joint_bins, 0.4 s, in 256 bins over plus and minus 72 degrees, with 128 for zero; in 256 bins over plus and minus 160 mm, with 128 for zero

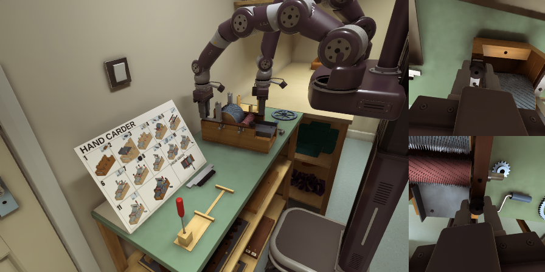R joints -30 36 31 101 -1 12 9, 361 -18 138, 0 0 -100, 36 -93 0, 24. L joints -5 59 24 52 1 46 6, 577 140 144, 0 -1 -100, 2 -100 1, 24. Torso joints 818. Base. Camera -5 954 581, 52 -71 -48, -83 -56 -7

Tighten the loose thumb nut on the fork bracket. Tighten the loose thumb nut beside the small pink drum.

128 128 128 128 128 128 133 1 128 128 128 128 128 128 123 1 128 128 128 128
